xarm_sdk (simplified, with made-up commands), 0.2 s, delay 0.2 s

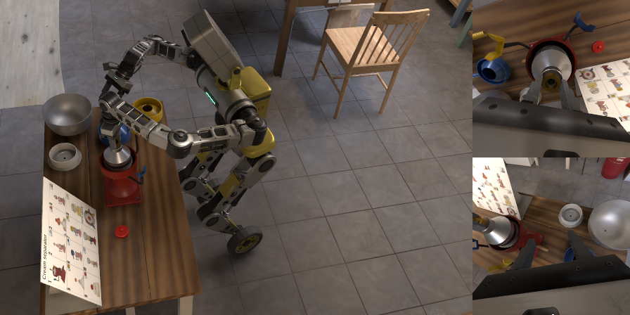R 452 -257 318, 65 17 -74, 25 -97 0, 63. L 498 -48 300, 1 -1 -100, 69 73 0, 34. Base. Camera 802 1161 1643, -39 -53 -76, -86 50 9
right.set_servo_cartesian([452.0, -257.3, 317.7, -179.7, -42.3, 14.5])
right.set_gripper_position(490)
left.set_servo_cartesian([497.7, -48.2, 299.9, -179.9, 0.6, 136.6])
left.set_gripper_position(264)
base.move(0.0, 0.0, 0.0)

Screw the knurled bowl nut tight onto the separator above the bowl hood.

right.set_servo_cartesian([452.1, -257.3, 317.7, -179.7, -42.3, 14.5])
left.set_servo_cartesian([497.7, -48.2, 297.8, -179.9, 0.6, 137.1])
left.set_gripper_position(380)
base.move(-0.1, 0.0, 0.0)
